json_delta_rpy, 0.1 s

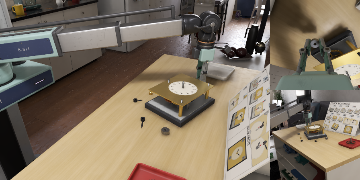R 809 428 61, 0 0 -100, 60 -80 0, 24. Base. Camera 996 -444 489, -44 75 -50, 87 50 -1

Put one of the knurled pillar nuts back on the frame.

{"arm": {"position": {"x": 1.1, "y": -2.9, "z": 9.4}, "rotation": {"roll": 0.0, "pitch": 0.0, "yaw": 10.3}, "grip": 0.00}}
